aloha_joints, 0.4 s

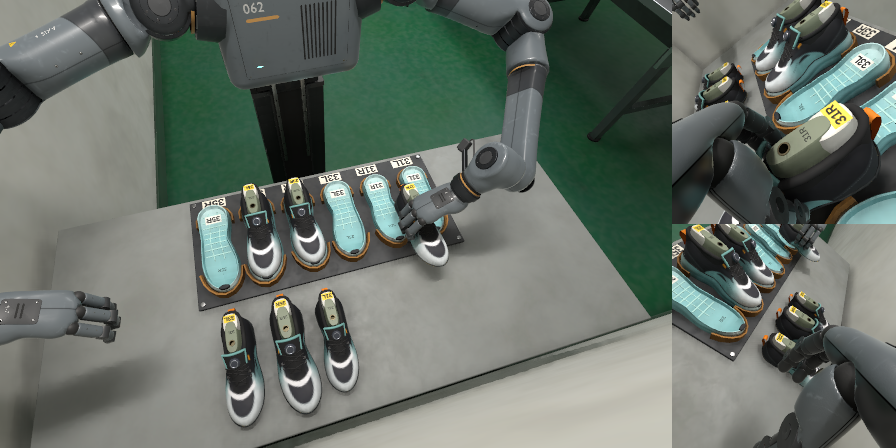R joints 33 79 -32 62 -67 91 82, 514 -464 234, -1 -14 -99, 9 99 -14, 73, tips 17 2 123, 28 91 125, 6 91 125, -17 91 121. L joints 24 72 -45 100 -72 59 106, 431 201 103, -4 1 -100, -4 100 1, 48, tips 16 -14 124, 26 -78 125, 6 -79 125, -16 -80 121. Torso joints 737. Base. Camera 755 -109 796, -47 15 -87, 29 96 1
[0.415, 1.263, -0.790, 1.738, -1.254, 1.023, 1.857, 0.50, 0.016, -0.014, 0.124, 0.026, -0.078, 0.125, 0.006, -0.079, 0.125, -0.016, -0.080, 0.121, 0.585, 1.387, -0.562, 1.090, -1.168, 1.587, 1.432, 0.76, 0.017, 0.002, 0.123, 0.028, 0.091, 0.125, 0.006, 0.091, 0.125, -0.017, 0.091, 0.121, 0.737, 0.000, 0.000, 0.000]

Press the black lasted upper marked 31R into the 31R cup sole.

[0.259, 1.363, -0.769, 2.018, -1.331, 0.923, 1.960, 0.34, 0.020, -0.052, 0.113, 0.024, -0.056, 0.120, 0.006, -0.066, 0.122, -0.016, -0.074, 0.120, 0.585, 1.388, -0.561, 1.091, -1.168, 1.587, 1.432, 0.76, 0.017, 0.002, 0.123, 0.028, 0.092, 0.125, 0.006, 0.090, 0.125, -0.017, 0.091, 0.121, 0.737, 0.000, 0.000, 0.000]
